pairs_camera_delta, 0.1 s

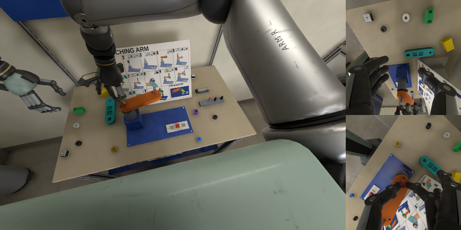R -235 -71 506, -14 63 76, -82 -50 26, 6, tips 0 -13 144, 23 78 145, 0 11 146, -23 78 145. L -491 -61 514, 27 48 83, -1 -87 50, 65, tips 0 42 145, 23 -41 146, 0 -40 147, -23 -40 147. Base. Camera 1486, 0 -51 -86

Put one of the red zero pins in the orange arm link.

R: position x=-2 y=+3 z=+3 rotation rx=+0.5 ry=+0.1 rz=+0.0 grip=-6 thumb thumb_x=+0 thumb_y=+14 thumb_z=-6 index index_x=+0 index_y=+0 index_z=+0 middle middle_x=+0 middle_y=-23 middle_z=-11 ring ring_x=+0 ring_y=+0 ring_z=+0 | L: position x=+0 y=+0 z=+0 grip=+1 thumb thumb_x=+0 thumb_y=+0 thumb_z=+0 index index_x=+0 index_y=-1 index_z=+0 ring ring_x=+0 ring_y=-1 ring_z=+0 | base forward=+0 left=+0 turn_left=+0.0
